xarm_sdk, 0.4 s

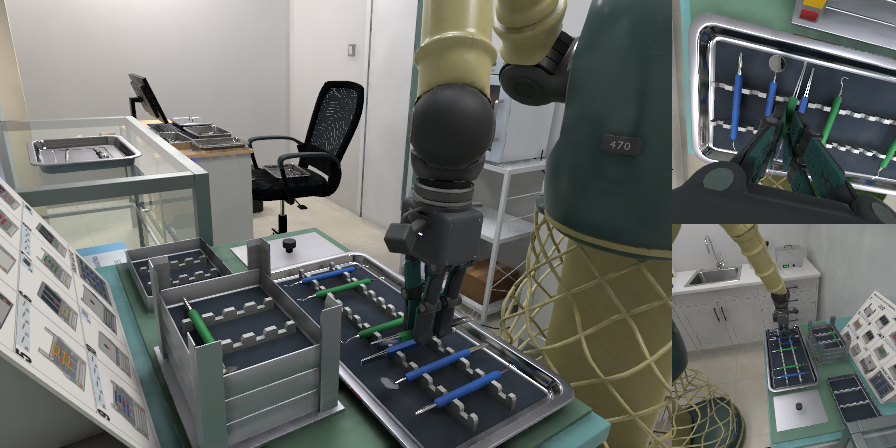R 692 -38 75, 1 0 -100, -29 -96 0, 9. Camera 1109 224 375, -66 -67 -35, -72 69 3
arm.set_servo_cartesian([692.0, -38.0, 75.4, -179.8, -0.3, -16.6])
arm.set_gripper_position(69)

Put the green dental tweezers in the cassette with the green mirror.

arm.set_servo_cartesian([715.6, -53.0, 154.9, -179.7, -0.4, -42.9])
arm.set_gripper_position(48)
